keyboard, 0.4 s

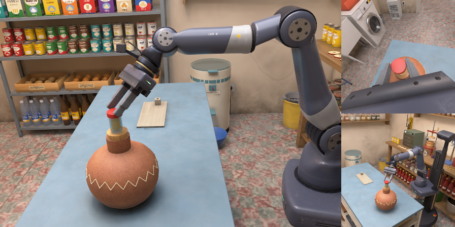R -165 339 747, -64 67 -37, -50 0 86, 41. Base. Camera 1426, -2 44 90, 100 5 0

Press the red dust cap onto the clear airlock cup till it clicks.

> r6 x1
